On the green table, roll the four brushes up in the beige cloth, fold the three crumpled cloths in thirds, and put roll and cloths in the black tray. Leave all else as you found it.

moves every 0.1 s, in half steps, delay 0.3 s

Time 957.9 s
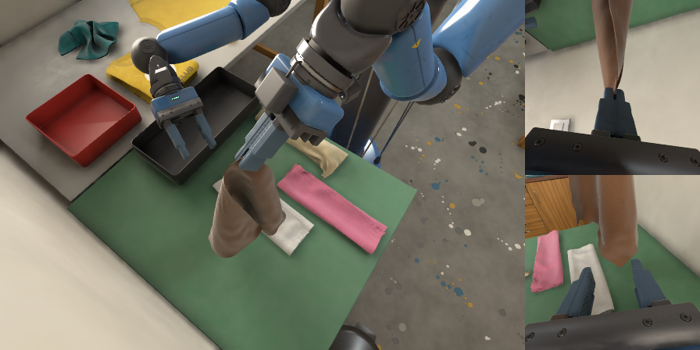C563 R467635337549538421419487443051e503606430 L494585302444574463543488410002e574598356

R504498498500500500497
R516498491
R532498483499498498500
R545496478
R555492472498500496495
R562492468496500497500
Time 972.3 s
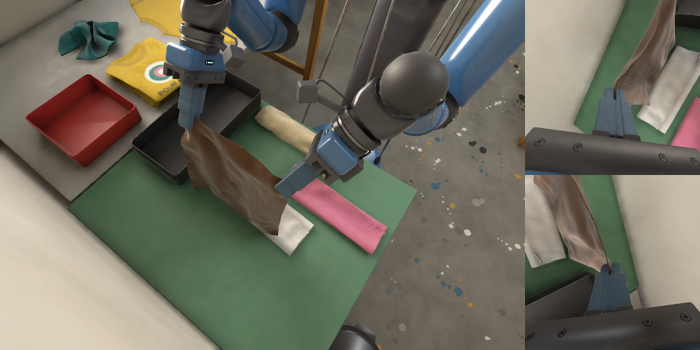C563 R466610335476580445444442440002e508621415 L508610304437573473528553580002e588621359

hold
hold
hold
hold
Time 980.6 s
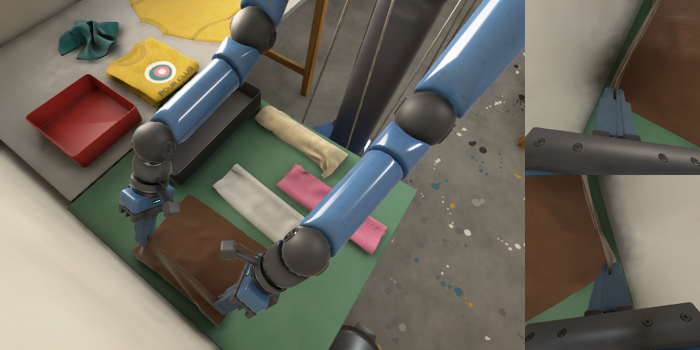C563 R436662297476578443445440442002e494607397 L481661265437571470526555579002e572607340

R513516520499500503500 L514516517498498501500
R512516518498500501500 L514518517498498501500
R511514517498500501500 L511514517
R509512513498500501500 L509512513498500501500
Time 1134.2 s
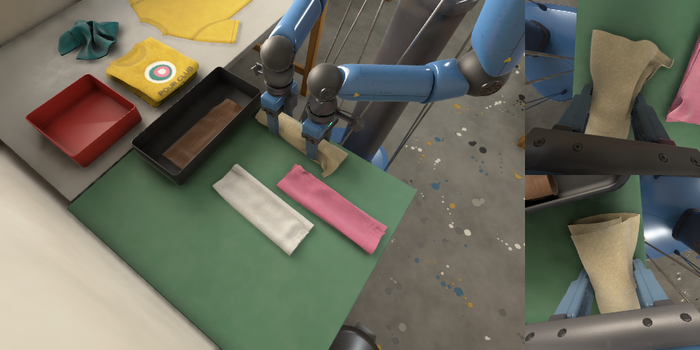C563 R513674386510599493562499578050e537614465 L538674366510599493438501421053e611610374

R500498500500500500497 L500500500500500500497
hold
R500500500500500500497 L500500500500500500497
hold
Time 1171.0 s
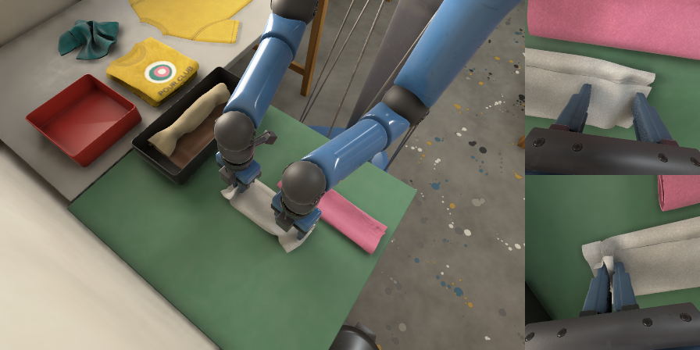C563 R486673336500600500576500435010e515599409 L517674311500600500575500434057e576626364

L497506505
L497506505500500500490
L495506504500500500490
R498500499 L495506504500500500490
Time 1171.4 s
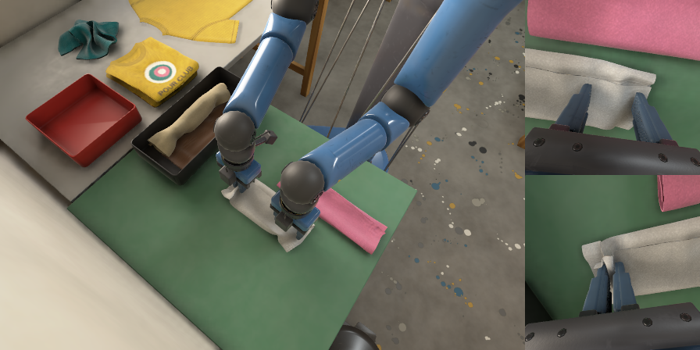C563 R486673336500600500576500435010e515599409 L517675311500600500575500434049e576626364

L498506503500500500496
L498506503502500501490
L498506503
L498506503500500500495
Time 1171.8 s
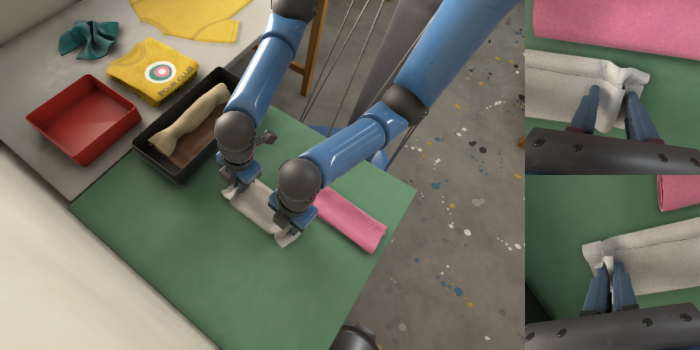C563 R486673336500600499576500435010e515599409 L516675312500600499575499434034e576626364

L497506505
L498506503501500498493
L498506503
L498506503500498500493
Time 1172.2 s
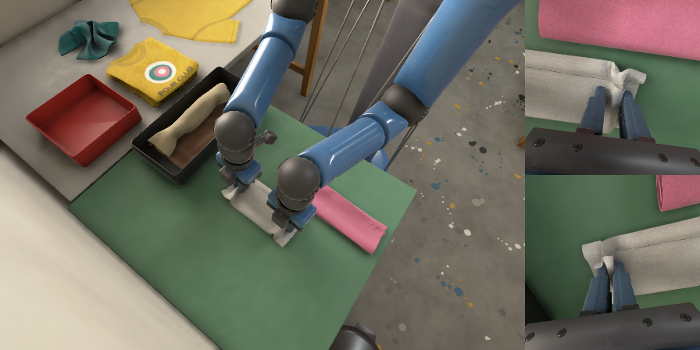C563 R486673336500600499576500435010e515599409 L515675313500600500575500434023e576626364

L498506503
L499506502501500498495
L498508503
L498508503
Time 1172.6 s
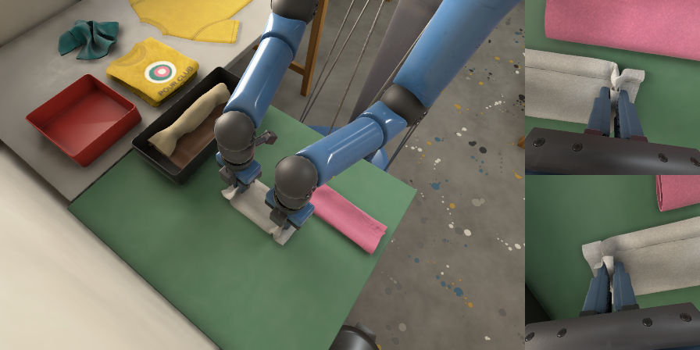C563 R487673336500600499576499435010e515599409 L514674314500600500576500435012e575625364

L498506503
hold
hold
hold
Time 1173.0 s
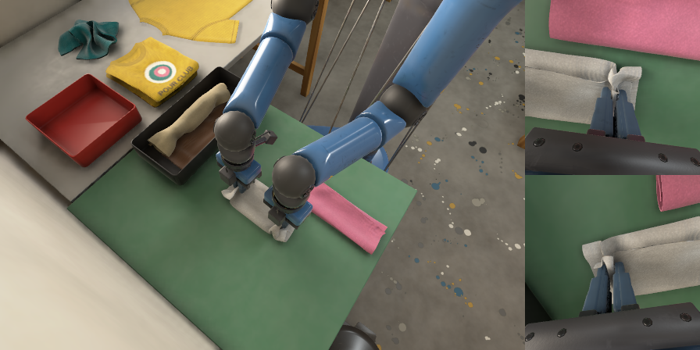C563 R486673336500600499576500435010e515599409 L513674314500600500576500435008e575625364

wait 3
L502504501
L502502501
R499498502 L502496501
R499494502 L502492501
R499492502 L503488499
R498490503 L503486499
R497484505 L501482498
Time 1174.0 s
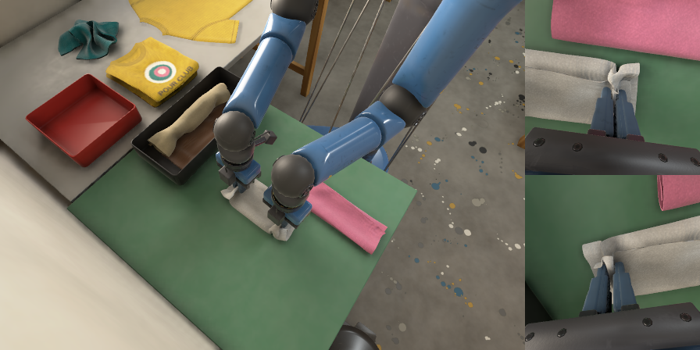C563 R486673336500600499576500435010e515599409 L513674314500600501576500435007e575625364

R497480508 L500478500498502499500
R496472509502504501500 L499470502498504499500
R496466514502506501500 L497464505498506499500
R495462516502506501500 L497464505498506499500
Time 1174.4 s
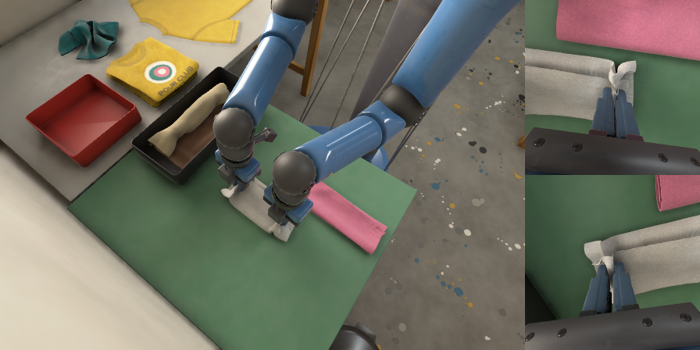C563 R486671336500600499576499435010e515600410 L513671315500600501576500435006e575625364

R495464516502506501500 L497464505500506500500
R496470514502506501500 L498470503500504500500
R497480512 L499480502498504499500
R496490507 L500488500
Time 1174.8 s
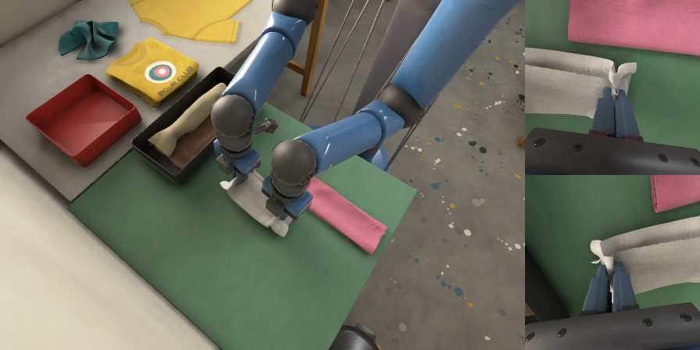C563 R486664339500600499574499432010e516603413 L512664316500600500573500432006e573625363

hold
hold
hold
R495494516498508503500 L492494504497504501500
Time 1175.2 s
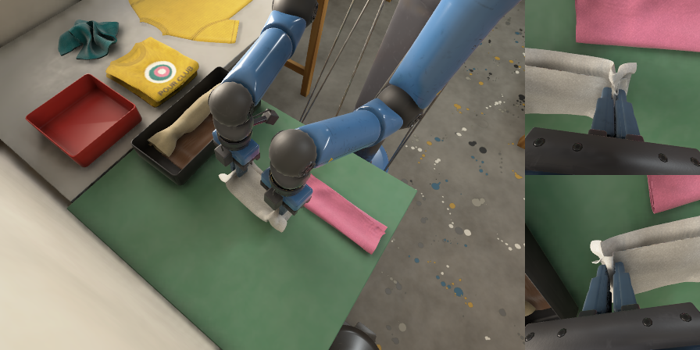C563 R486659340500600500572500430010e516604414 L511659317500600500571500429006e572625362

R488488528494514506500 L481488511495512504500
R486486539493518507500 L471484519492518504500
R485484545494522508500 L464484522491520506500
R485486545496524507500 L464486522494522506500
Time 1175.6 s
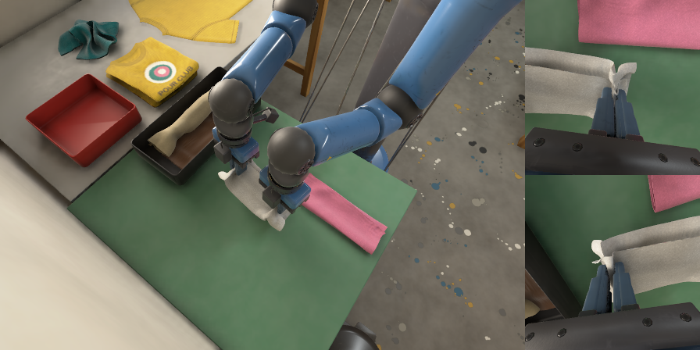C563 R485659342499600498569499428010e516605416 L510659318499600499569501427006e572625362

R489488543498524503500 L467488521498524503500
R491492539497524501500 L468492520499522502500
R491494535498524499500 L470494521497522501500
R493494536498524499500 L470492521498522499500
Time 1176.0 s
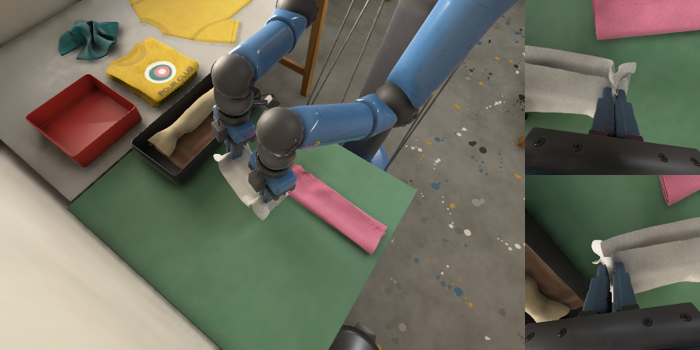C563 R482655351494600493556498417010e519612425 L502656323494600496556500417006e570625363

R493494536498522499500 L471492522498522499500
R496496536498522499500 L473494523497522498500
R497494534497522498500 L472494520497522498500
R496494531497522498500 L472494520497522498500
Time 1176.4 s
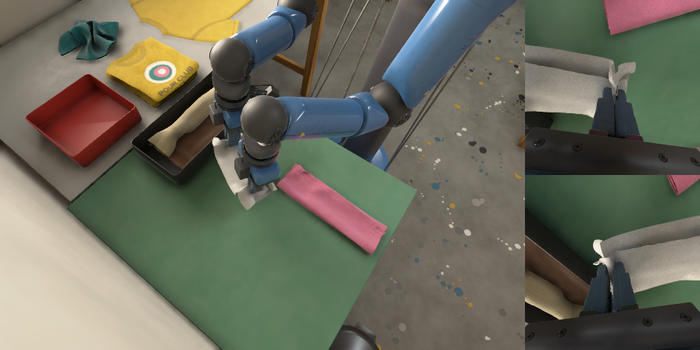C563 R481654359493599492541496409009e520616431 L495654327493600496542500409006e567624363

R496496531498522499500 L473494523497522498500
R496496531498522499500 L471494522496524499500
R496498531497522498500 L470496523497522501500
R495498530497522498500 L470496523498522499500
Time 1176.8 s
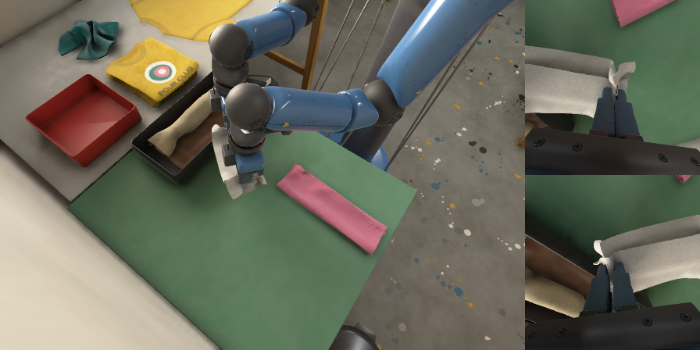C563 R480653365494599491525493403009e521618437 L489653332494600495526497404006e563623363

R496498528497520498500 L470496523497522498500
R496498528498520499500 L469498525497522498500
R495500530498522499500 L466498526497522501500
R493500529498524499500 L465498527497524501500
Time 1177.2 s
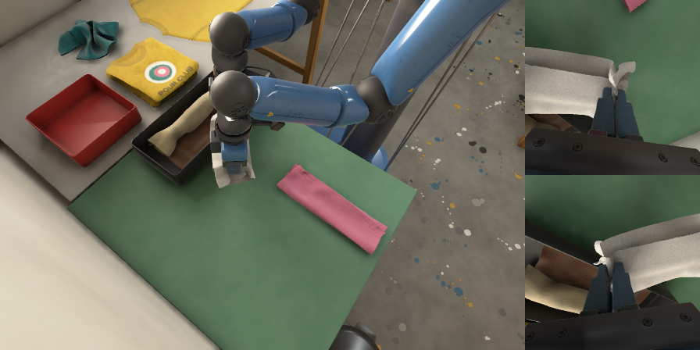C563 R479652372493599489508489401009e522621442 L482652338494600495509495401006e558622364

R492500531498524499500 L462500528498526499500
R490500529498526499500 L457500532498526499500
R489502531497528498500 L455502535498528499500
R488504533497528498500 L454502537497530498500
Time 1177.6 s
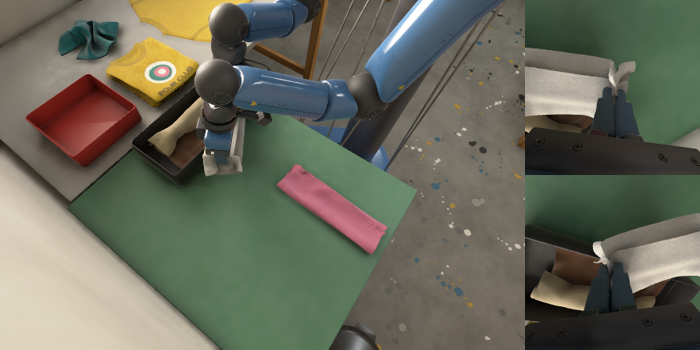C563 R477652379492599488489487402008e524623448 L474653345494600495489494401006e552619365

R487504530498528496500 L454500537497528498500
R486502529499528497500 L454500537498528496500
R487502527498526499500 L454502537498528496500
R488504526497524498490 L457502536498526499500
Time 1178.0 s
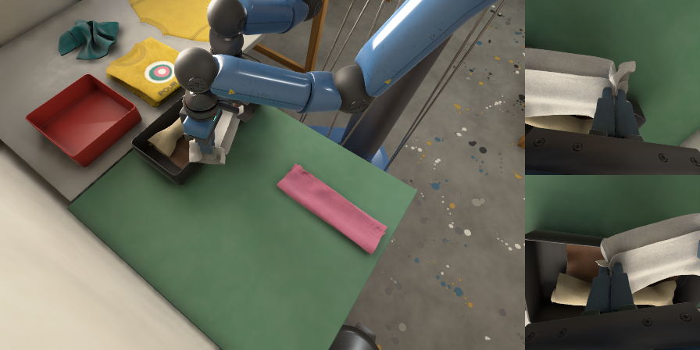C563 R475653385491599487470485406006e525624451 L466653352494600495471493405006e546617366

R487504523497522498500 L461502534497524501500
R490502519498520499500 L467500528497520501500
R492502516498518499500 L472500525498516499500
R495502511498512499500 L478500519498514499500
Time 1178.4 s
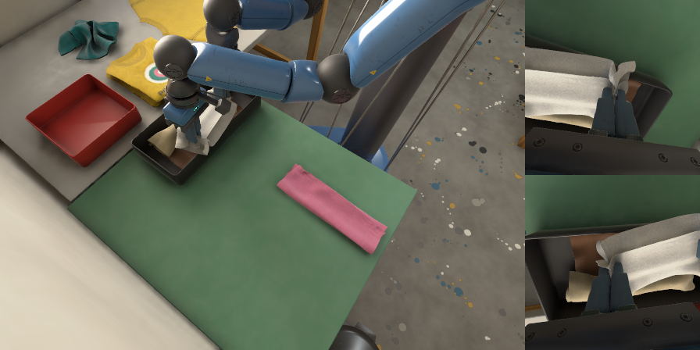C563 R472654390490599486452484414006e526624454 L456654360496600495452493412006e537612369

R496500507501508498500 L485500512497510501500
R498500503501504498500 L492498504
R501500503500502500500
hold
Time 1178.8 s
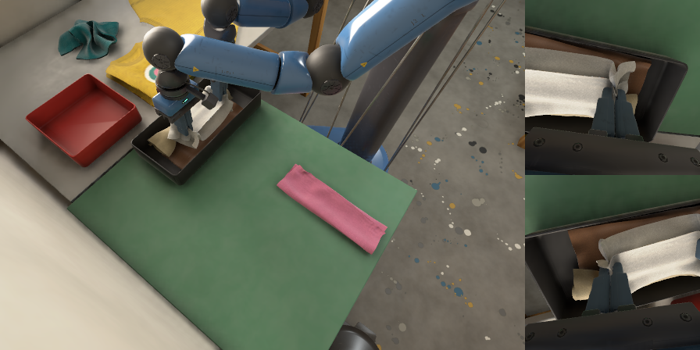C563 R470654393490599486442483420005e527625456 L451654366496600494442493419006e532609371

L498500499500500500500
hold
hold
R501506498504500498500 L499506497500502500500
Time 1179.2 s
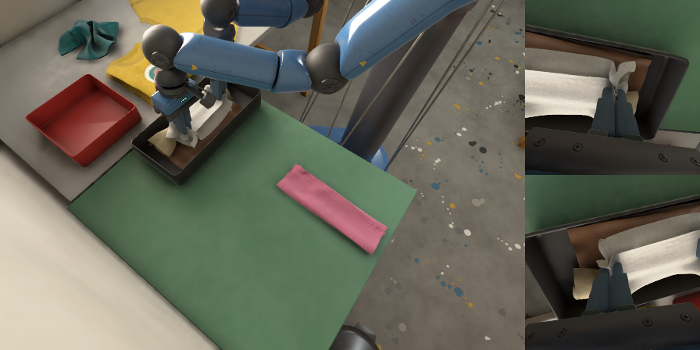C563 R469654394489598486441483421005e527625457 L450654366496600494441493419006e532609371

R504514498505502496500 L499512497
R504520498506502494500 L498520499503502499500
R504524498509502494500 L498524499504502498500
R504526498509502494500 L499526497504502498500
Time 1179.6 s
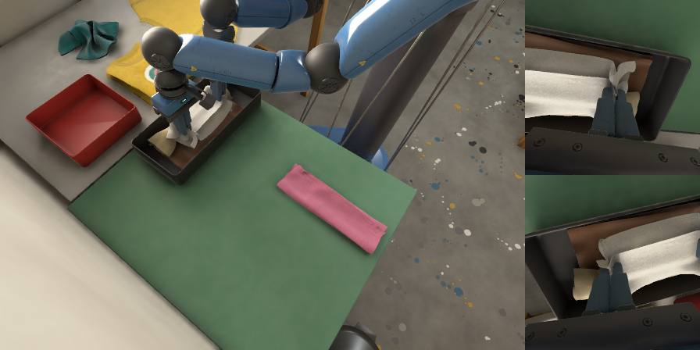C563 R469655394490599488441484421005e526625456 L450656366497600494440493420006e531608371

R504526498509502494500 L501526498503502499500
R505524496510500492500 L502524497503502499500
R507522497510500492500 L505522496504500498500
R508522496509500494500 L505520496
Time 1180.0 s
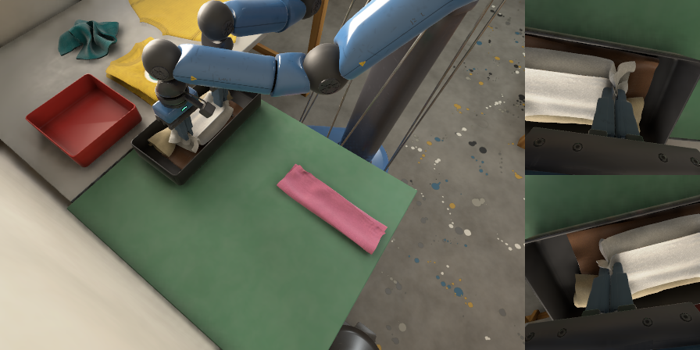C563 R470661393494600493439491421005e525624454 L450661366498600497439497421006e531608371

R506520494506500494500 L505518496501500498500
R505518496 L505516496
R504514498 L504514498
R502510497 L503512499
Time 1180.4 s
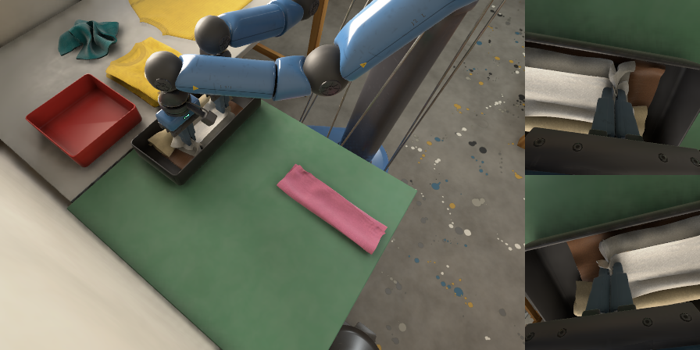C563 R471666392499600500438499421005e523623452 L451666365500600499439499421006e531608370

R502508497 L502508501
R501504498
L502502501500500500495
hold
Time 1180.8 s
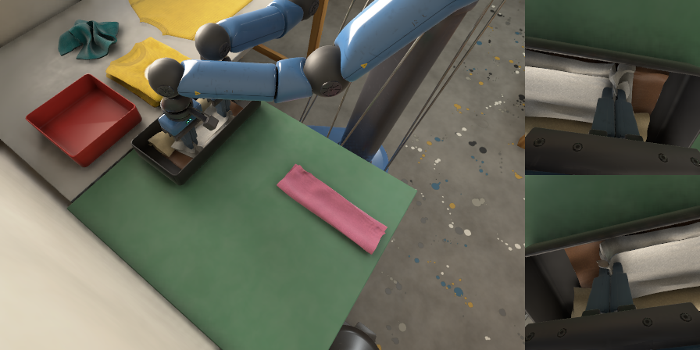C563 R472669392500600501438500421005e523623451 L452669365500600500439500421005e532608370

hold
L500498500
hold
hold
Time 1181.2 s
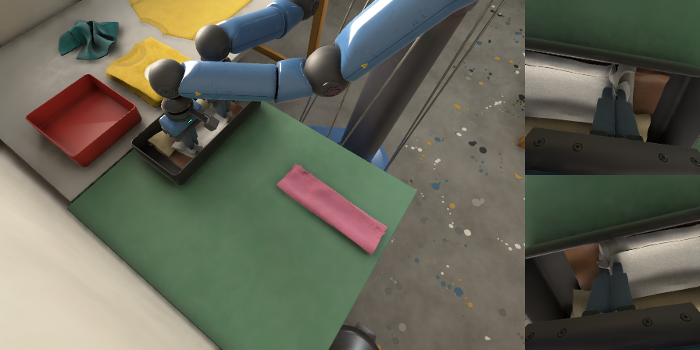C563 R472669392500600500438500421005e523623451 L452670365500600500439500421004e532609370

hold
R500502500502500501506 L500500500500500500507
R500504500 L500502500
R500504500 L500504500
R500504500 L500504500
R500504500 L500504500
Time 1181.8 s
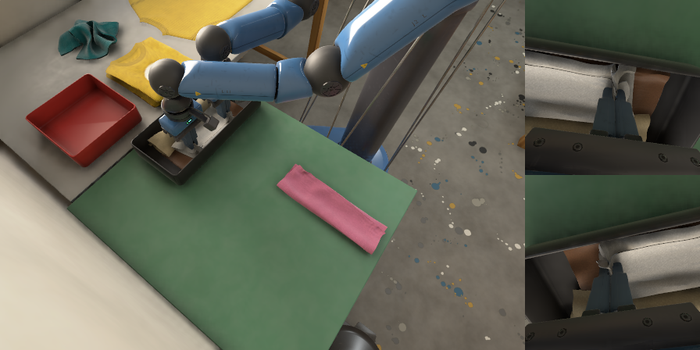C563 R472670392499600501439501421005e523623451 L452670365500600499439500421004e532609370

R502504501 L500504500
R502504501 L503504499
R500506500 L503504499
L500504500
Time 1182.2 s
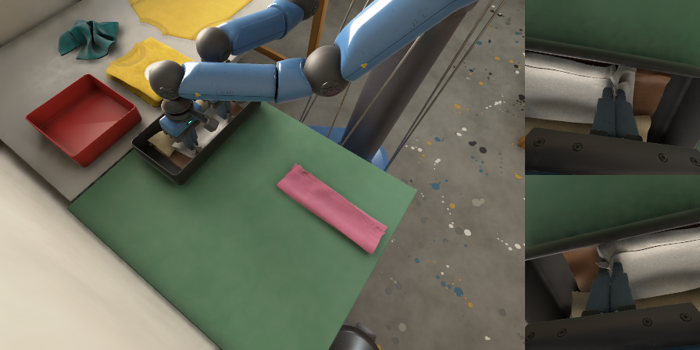C563 R472670391499600501439501421006e523623451 L452671365500600499439500421005e531608370

hold
L500502500
R499502502
R499504502 L500504500
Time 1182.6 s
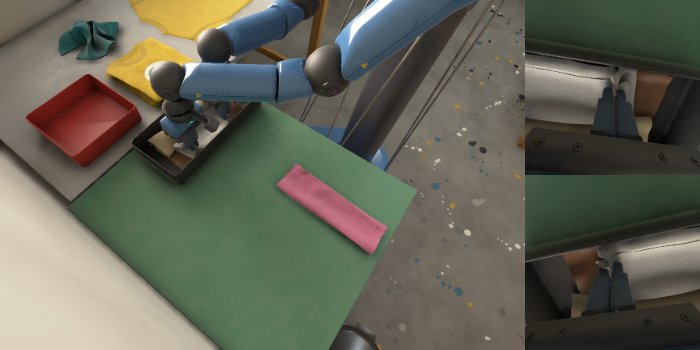C563 R472671391499600501439501421006e523623451 L452671365500600499439500421005e532609370

R500506500 L500506500
hold
R500504500 L500504500
R500504500 L500506500
R500506500 L500506500
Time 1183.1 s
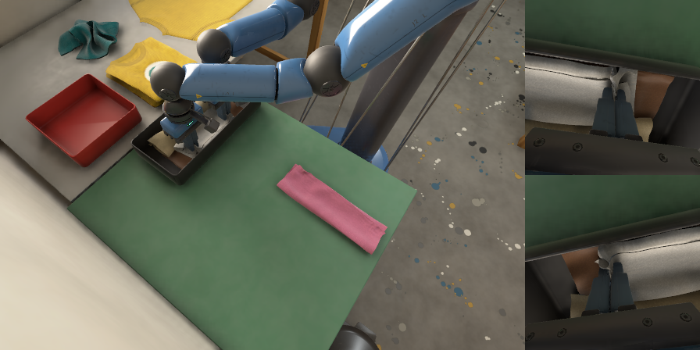C563 R472672392499600501438501421006e523623451 L452672365500600499439500421005e532608370

L500504500
L501504498
hold
L500504500
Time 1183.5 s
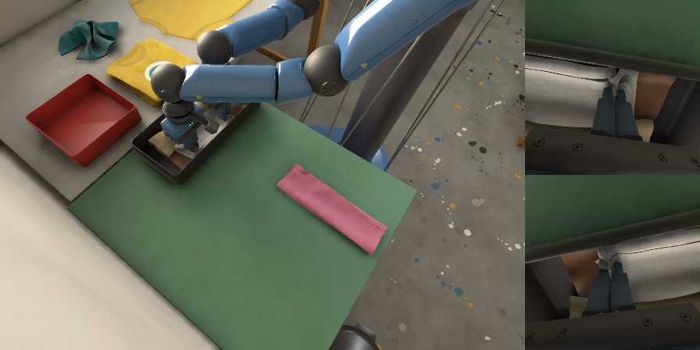C563 R472672391499600501439500421006e523623451 L452673365500600499439500421005e531608370

L500506500
R499504502
hold
hold
L501504498
R500506500
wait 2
R499504502 L500506500
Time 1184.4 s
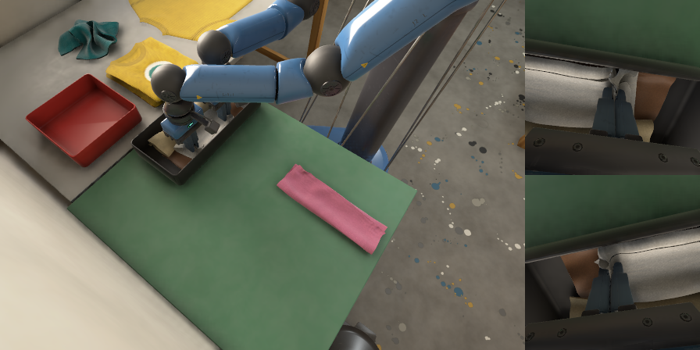C563 R472673391499600501438500421006e523623451 L452673365500600499439500421005e531608370

hold
R501504503500500500510 L499502497500500500510
R502504504500500500503 L498498496500500500504
R504504505500500500507 L496496495500500500509
R504504505 L494500494
R506504506501500498503 L497504493500500500505
R506504509 L497504493
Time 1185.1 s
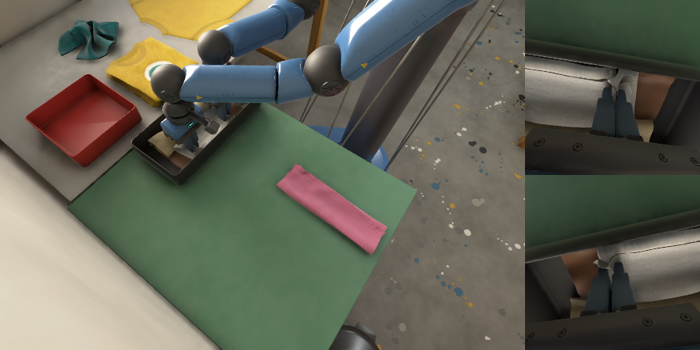C563 R472673392499600501439500421015e524623452 L452673365500600499439500421012e531608370

R506504509500500500505 L494504494500500500518
R506504506 L494504494
R504504505501500498505 L494504494500500500506
R506504506 L496506492
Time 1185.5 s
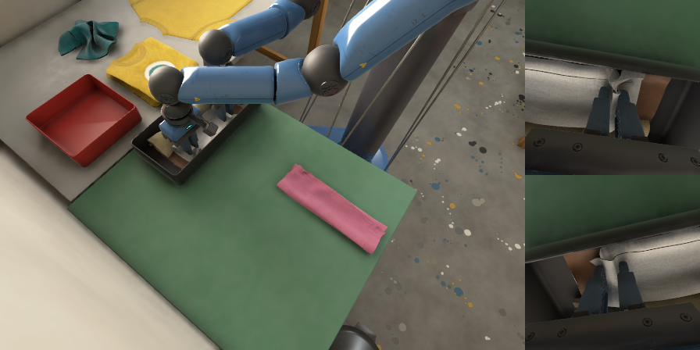C563 R473673393500600500438500421019e524624453 L451673363500600499439500421020e530607369

R504504505502500501506 L497506493500500500506
R506504506 L496504492
R506504506501500498505 L494504494500500500507
R504504508 L494506494
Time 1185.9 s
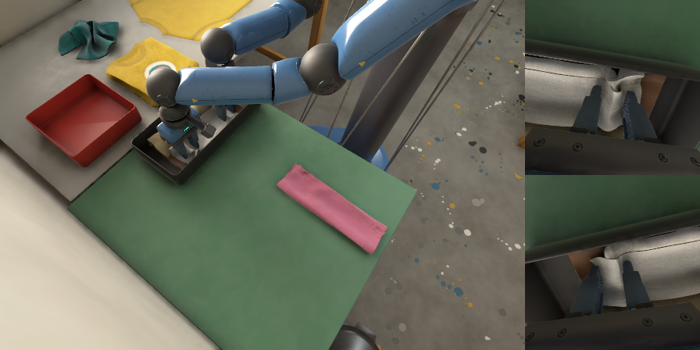C563 R474673394500600500438500421029e525624454 L450673362500600500439500421032e529606368

R503504507501500498506 L496506495500500500506
R506504506 L496506492
R504504505500500500505 L496506492500500500506
R504504505 L496504492
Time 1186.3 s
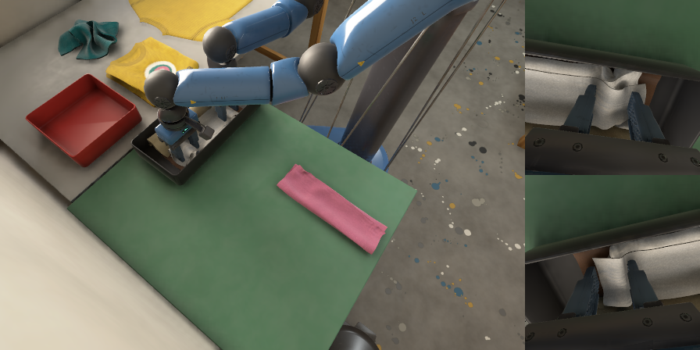C563 R475673395500600500438500421046e527624455 L449673361500600500439500421049e528605368

R504504505
L499506497
hold
hold
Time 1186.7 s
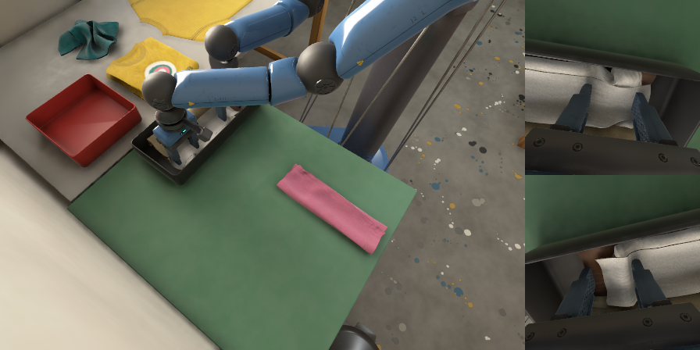C563 R475673396499600500438499421051e527625456 L448673360500600500439499421056e527605367

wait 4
R502494504504498498500 L499494497
R502482504 L499482497
R500472500501496498500 L498472499
R501466498 L500466500500498500500
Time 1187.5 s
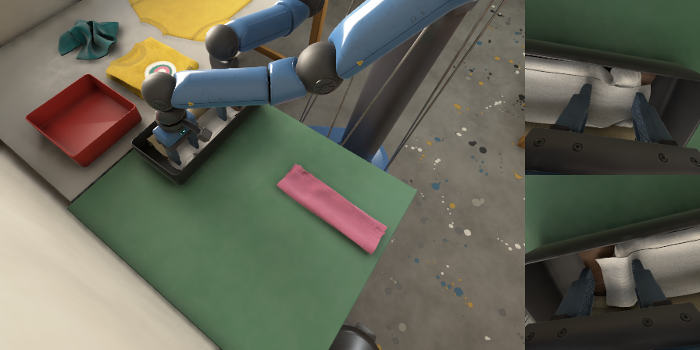C563 R475673397499600500438499421051e527625456 L448673360500600500439500421056e527605367

R499464497497498501500 L503464502
R498466496495498504500 L504466505500498500500
R496470495494498506500 L504470505
R498476496494498506500 L504476505501498498500
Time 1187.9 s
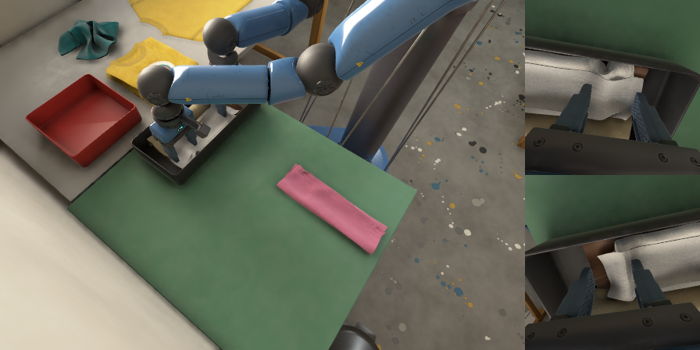C563 R475668397500600501440501420051e527625456 L448668359500600500439500420056e528605367

R499488497
L499496502
R500500500
hold
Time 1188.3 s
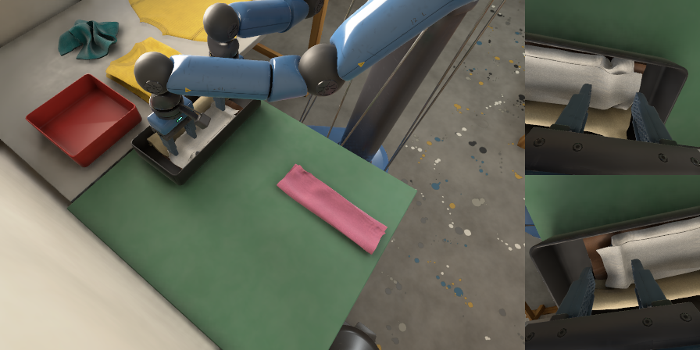C563 R475661396497600496441495419051e527625456 L449661360500600500441500420056e528606367

R500500500498500499496 L501500498500500500497
R503504495 L504502498
R508508488501500498495 L509504497500500500495
R511510483 L513504494499500502497
R511512483501500498500 L514506493499500502495
